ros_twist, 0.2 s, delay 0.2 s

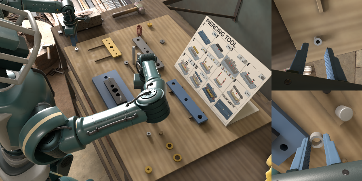R 499 -163 99, 1 -1 -100, 72 -69 1, 25. L 486 382 75, 0 0 -100, -71 -71 0, 32. Base. Camera -61 -720 1065, 43 48 -76, 74 -67 -1

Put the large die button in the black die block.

right_twist: {linear: {x: -0.090, y: 0.226, z: 0.011}, angular: {x: -0.01, y: 0.00, z: 0.71}}
right_gripper: {position: 0.000}
left_twist: {linear: {x: 0.000, y: 0.000, z: 0.000}, angular: {x: 0.00, y: 0.00, z: 0.00}}
left_gripper: {position: 0.032}
cmd_vel: {linear: {x: 0.000, y: 0.000}, angular: {z: 0.00}}
